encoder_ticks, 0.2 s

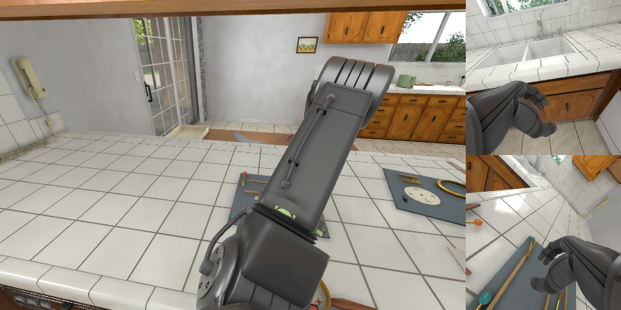R joints 31 139 -121 85 28 64 51, -19 -640 157, 0 0 -100, 100 0 0, 32, tips 13 17 104, 20 61 105, 5 62 106, -8 34 55, -18 32 50. L joints 70 52 -74 100 57 -56 80, 601 181 115, 6 -48 -88, -95 -30 10, 32, tips 13 -17 105, 20 -61 105, 5 -62 105, -8 -34 55, -18 -33 50. Torso joints 796. Base. Head -80 29. Camera 68 -91 574, 16 -86 -48, -98 -18 0
2396,3631,674,3018,2372,2776,2634,32,13,17,104,20,61,105,5,62,106,-8,34,55,-18,32,50,2846,2643,1200,3181,2700,1410,2957,32,13,-17,105,20,-61,105,5,-62,105,-8,-34,55,-18,-33,50,796,0,0,2048,1143,2374

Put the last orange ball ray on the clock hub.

2381,3628,685,3008,2399,2772,2685,35,13,15,105,20,63,106,6,63,106,-8,34,56,-18,32,50,2846,2643,1200,3181,2700,1410,2957,32,12,-16,105,20,-61,105,5,-62,105,-8,-34,55,-18,-33,50,796,0,0,2048,1144,2374
